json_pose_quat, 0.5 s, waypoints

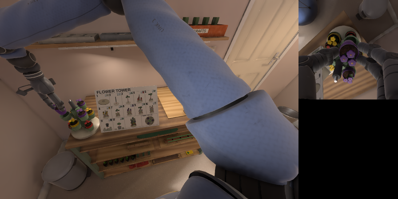R 732 248 250, -1 0 -100, 81 58 -1, 36, tips 0 -30 176, 15 28 178, -15 28 178. Base. Head -25 39. Camera 135 -36 648, 70 -33 -63, -42 -91 0
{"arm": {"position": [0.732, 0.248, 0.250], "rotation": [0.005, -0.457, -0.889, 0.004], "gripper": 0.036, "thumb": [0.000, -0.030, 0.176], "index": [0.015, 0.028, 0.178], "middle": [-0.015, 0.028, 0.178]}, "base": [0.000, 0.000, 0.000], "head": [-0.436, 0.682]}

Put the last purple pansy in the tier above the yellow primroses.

{"arm": {"position": [0.739, 0.251, 0.250], "rotation": [-0.004, -0.457, -0.889, 0.000], "gripper": 0.021, "thumb": [0.000, -0.022, 0.174], "index": [0.015, 0.022, 0.176], "middle": [-0.015, 0.021, 0.176]}, "head": [-0.434, 0.682]}
